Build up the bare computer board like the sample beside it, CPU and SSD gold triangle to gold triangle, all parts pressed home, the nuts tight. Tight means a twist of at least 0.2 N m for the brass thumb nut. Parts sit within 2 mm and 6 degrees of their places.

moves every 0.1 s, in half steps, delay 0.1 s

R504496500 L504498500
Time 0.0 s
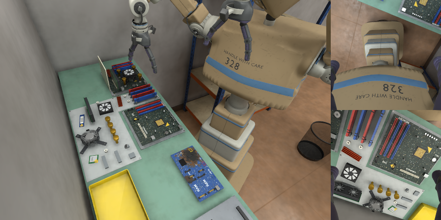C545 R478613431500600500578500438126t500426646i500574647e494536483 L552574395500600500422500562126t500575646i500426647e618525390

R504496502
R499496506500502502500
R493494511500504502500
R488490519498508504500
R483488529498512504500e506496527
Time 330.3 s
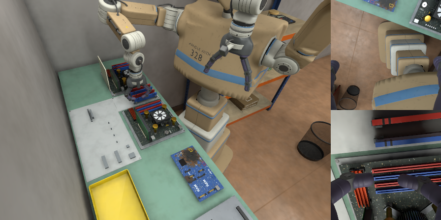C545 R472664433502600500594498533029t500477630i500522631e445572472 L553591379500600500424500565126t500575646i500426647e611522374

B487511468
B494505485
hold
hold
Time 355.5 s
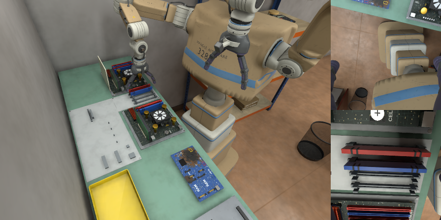C545 R471665458500600500588500548126t500417642i500582642e452572502 L552591382500600500431500573126t500575646i500426647e610522372

hold
R502496500
hold
R502498500
R504508500
R506518502
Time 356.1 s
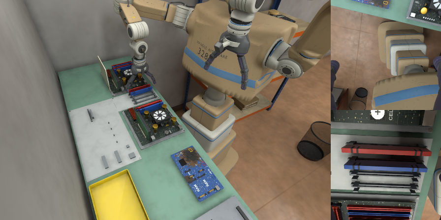C545 R472665458500600500588500548126t500417642i500582642e452572501 L552591382500600500431500573126t500575646i500426647e610522372

R504522502
R504522500t500507504i500494503
R502512500t500514504i500488504
R502504500i500488504
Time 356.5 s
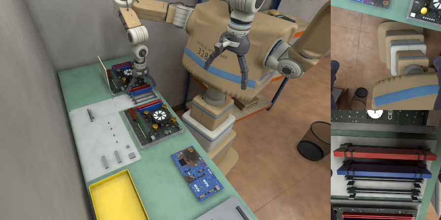C545 R472670458500600500588500548126t500421644i500579643e451576500 L552591382500600500431500573126t500575646i500426647e610522372

R502498500
R504496500500500498500t500492497
Rt500496500i500490503
R502496502500500500500t500503502i500484504
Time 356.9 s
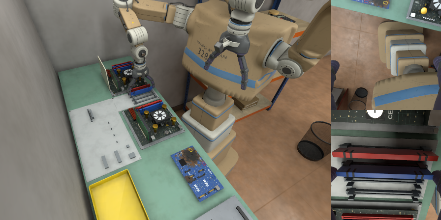C545 R472671458500600500588500548126t500424644i500571646e451576500 L552591382500600500431500573126t500575646i500426647e610522372

Rt500508504i500480505
hold
R500498498t500512505i500477502
hold
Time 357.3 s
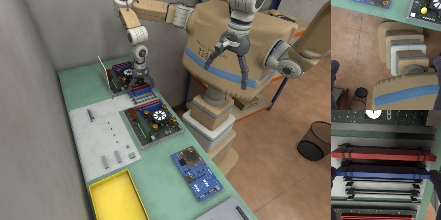C545 R472670458500600500588500548126t500424645i500567647e451576500 L553591382500600500431500573126t500575646i500426647e610522372

hold
hold
hold
R502486500
R502472500
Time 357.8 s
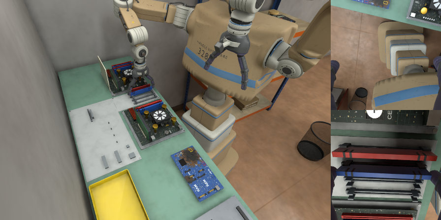C545 R472670458500600500588500548126t500425646i500568646e451576500 L553591382500600500431500573126t500575646i500426647e610522372

R502464500
R508464492
R529474442
R552486391e524480375
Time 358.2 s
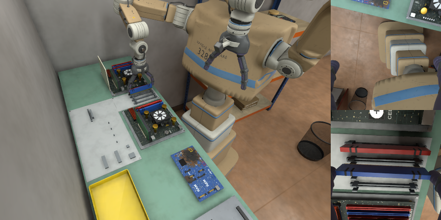C545 R472664457500600500588500548126t500424645i500566646e452572501 L552591382500600500431500573126t500575646i500426647e610522372

R560494379
R553498397
R537504432
R522508463
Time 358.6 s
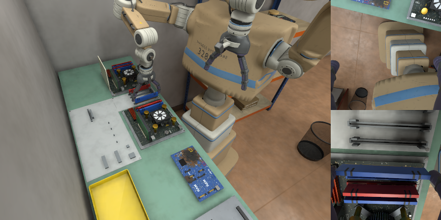C545 R483663435500600501588500548126t500424645i500566646e458570476 L553591381500600500431500573126t500575646i500426647e610522372

R509506486
hold
hold
hold
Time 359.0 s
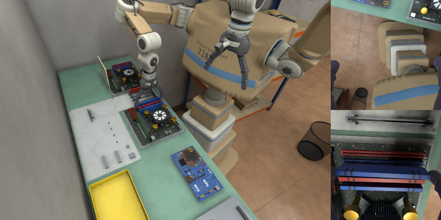C545 R485664430500600500588500548126t500424645i500566646e460571470 L553591382500600500431500573126t500575646i500426647e610522372

Rt500511503i500477503
hold
R500498504
hold
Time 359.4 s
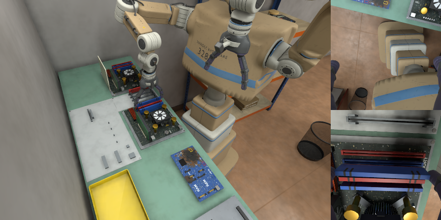C545 R485664430500600500588500548126t500423644i500565646e460571471 L553591382500600500431500573126t500575646i500426647e610522372

hold
hold
R502500502502500502500
R504504502502500506500
hold
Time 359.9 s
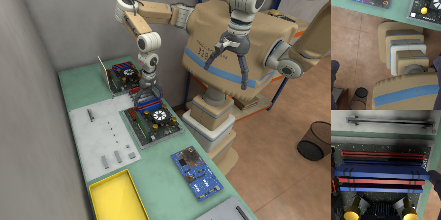C545 R485665430500600501588500548126t500423644i500565646e460572470 L553591382500600500431500573126t500575646i500426647e610522372

hold
hold
R502498502502500500500
hold
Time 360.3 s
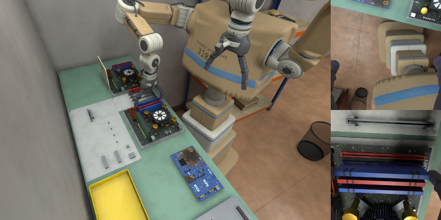C545 R485665430498600501588501548126t500423644i500565646e461572469 L553591382500600500431500573126t500575646i500426647e610522372

R502502502
R500504502
R500506502
R502506502
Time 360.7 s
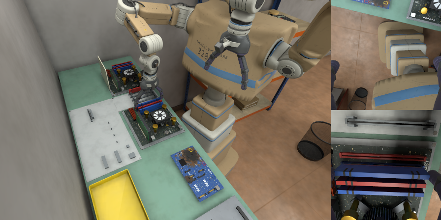C545 R485666430498600502588501548126t500423644i500565646e461572469 L553591382500600500431500573126t500575646i500426647e610522372

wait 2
Rt500509504i500484503
Rt500503501i500495501
Rt500499500i500501500
Rt500497499i500503500
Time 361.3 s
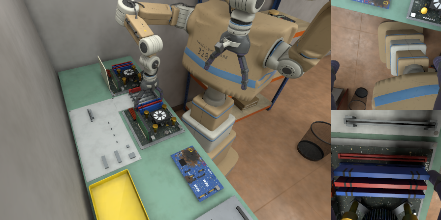C545 R485667430498600502588501548126t500421644i500565646e461573468 L553591382500600500431500573126t500575646i500426647e610522372

Rt500496498i500505500
R502496500t500493495i500514497
Rt500497498i500511497
Rt500502501
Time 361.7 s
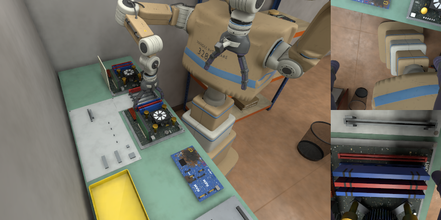C545 R485667430498600502588501548126t500415640i500576645e461573468 L553591382500600500431500573126t500575646i500426647e610522372

Rt500505503
hold
R502496502t500500499i500503498
R502484502i500503499
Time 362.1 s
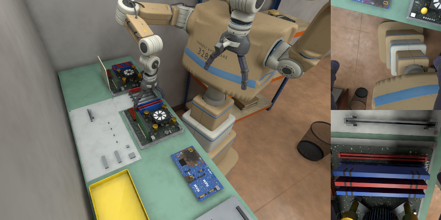C545 R485667430498600502588501548126t500419643i500579643e461573468 L553591382500600500431500573126t500575646i500426647e610522372

R498472508t500498499i500502499
R484472537
R466478570500500498500
R455488594
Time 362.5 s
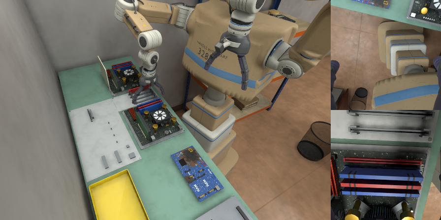C545 R483663435498600502588501548126t500417641i500582642e460570472 L553591381500600500431500573126t500575646i500426647e610522372

R449494605498502498500e468500616
R449498607498502498500e475502627
R455502598e486510617
R468512570
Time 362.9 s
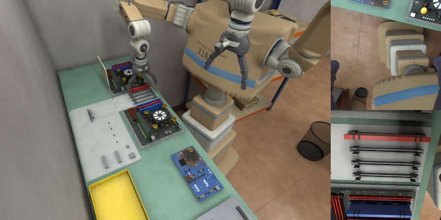C545 R472662457500600500588500547126t500417641i500582642e453570497 L552591382500600500431500573126t500575646i500426647e610522371

R484516537
R495512514502500500500
hold
hold
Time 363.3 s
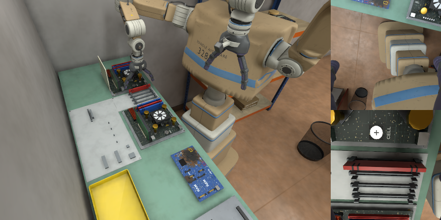C545 R468665464500600500588499548126t500417641i500582642e452573509 L552591382500600500431500573126t500575646i500426647e610522371

hold
hold
hold
R504496498
hold
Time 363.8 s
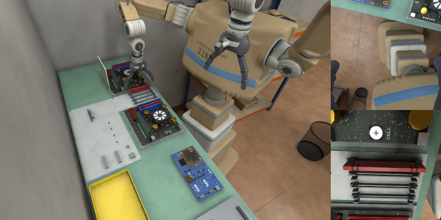C545 R468665464500600501588499547126t500417641i500582642e452573509 L552591382500600500431500573126t500575646i500426647e610522371

hold
hold
R504508500
R504520500498498502500
R502524500
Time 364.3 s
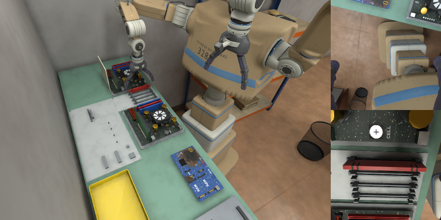C545 R469666464500600501588499547126t500417641i500582642e452574508 L552591382500600500431500573126t500575646i500426647e610522371

R502522502t500509505i500494504
R502514502t500515505i500488505
Ri500488504
Rt500506501i500488502
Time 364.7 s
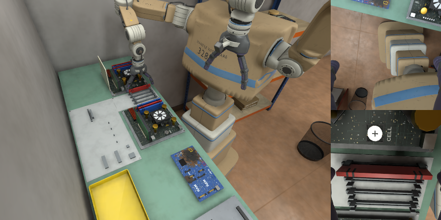C545 R469671464500600500588500548126t500425645i500577645e451577507 L552591382500600500431500573126t500575646i500426647e610522371

Rt500493498i500498501
Rt500497500i500492503
Rt500504502i500487505
Rt500514505i500476503
